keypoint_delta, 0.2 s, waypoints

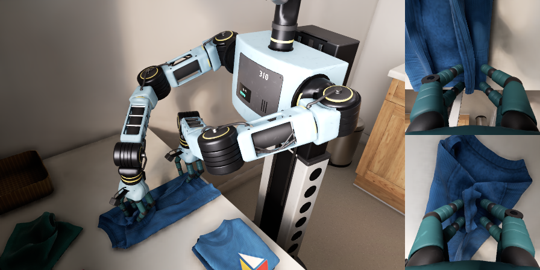R -185 727 645, 0 100 0, -90 0 44, 27, tips 18 -22 132, 19 21 131, -19 21 131, -19 -22 131. L -30 731 825, 0 100 0, -61 0 80, 27, tips 18 22 131, 19 -21 131, -19 -21 131, -19 21 131. Base. Camera 759, 1 56 83, 100 -3 0

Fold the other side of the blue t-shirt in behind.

R504498498507500497493500503t500496500i500505500m500504500r500496500 L503500496494500506502500494t500504500i500495500m500495500r500505500 B500500500
